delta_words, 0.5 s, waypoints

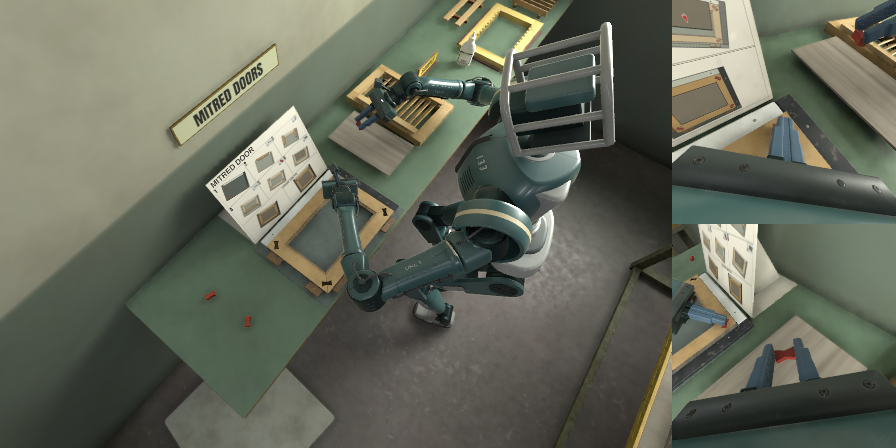R 98 1034 907, -75 60 -26, -33 0 94, 27. L 13 1096 715, -11 60 80, 99 1 13, 0. Base. Camera 1131, 1 90 44, 100 -1 0

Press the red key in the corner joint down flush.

R right 0 tipaway 0 close 27 L down 14 near 1 tipaway 0 open 1 B500500500
